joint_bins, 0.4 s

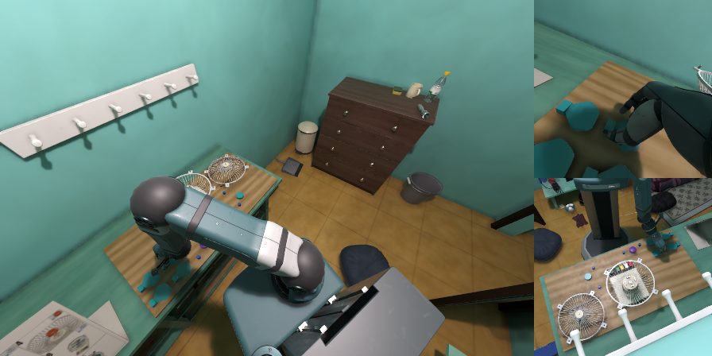R joints -43 54 115 -31 34, 434 395 842, -11 36 -93, 96 29 0, 23, tips 15 20 124, 15 73 126, 6 44 75. Torso joints 718. Base. Camera 5 132 1666, 54 -35 -77, -54 -84 0

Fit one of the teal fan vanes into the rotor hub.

125 145 116 122 129 61 128 128 128 128 128 128 128 128 128 128 128 128 128
